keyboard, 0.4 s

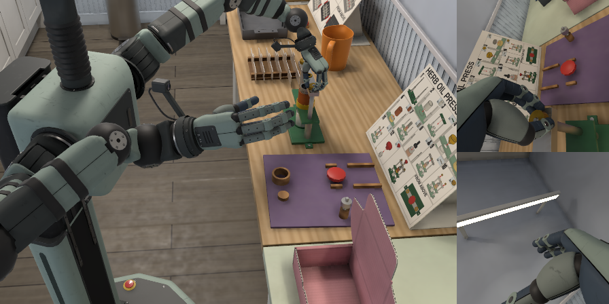R 56 428 602, 87 -11 48, 40 -42 -81, 81, tips 13 -10 103, 18 89 104, 3 90 105, -11 90 102. L 248 817 1246, 0 100 0, -68 0 73, 15, tips 19 -26 104, 20 -51 104, 6 -56 106, -8 -36 47. Base. Camera 1032, -1 65 76, 100 1 0

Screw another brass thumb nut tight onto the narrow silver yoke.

L> d1 w1 z4 thumb 0 3 0 index 0 -3 0 middle 0 -3 1
